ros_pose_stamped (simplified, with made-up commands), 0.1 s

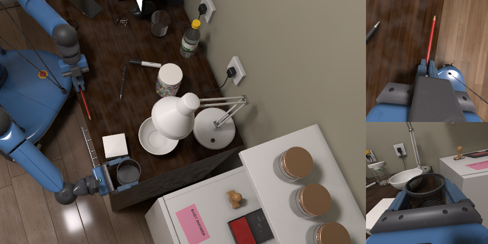R 744 -223 73, 71 70 -5, 70 -71 0, 81. L 424 -1 17, 35 -36 -87, -71 -70 0, 9. Camera 820 -470 1384, 1 35 -94, 91 39 16
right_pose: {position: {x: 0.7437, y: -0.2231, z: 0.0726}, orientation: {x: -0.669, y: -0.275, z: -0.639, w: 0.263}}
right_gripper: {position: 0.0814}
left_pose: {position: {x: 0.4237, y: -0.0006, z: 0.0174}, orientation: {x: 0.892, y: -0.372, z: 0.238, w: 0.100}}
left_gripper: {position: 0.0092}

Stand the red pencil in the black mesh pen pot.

right_pose: {position: {x: 0.7434, y: -0.2231, z: 0.0712}, orientation: {x: -0.669, y: -0.275, z: -0.639, w: 0.263}}
right_gripper: {position: 0.0753}
left_pose: {position: {x: 0.4240, y: -0.0007, z: 0.0173}, orientation: {x: 0.892, y: -0.372, z: 0.238, w: 0.100}}
left_gripper: {position: 0.0000}
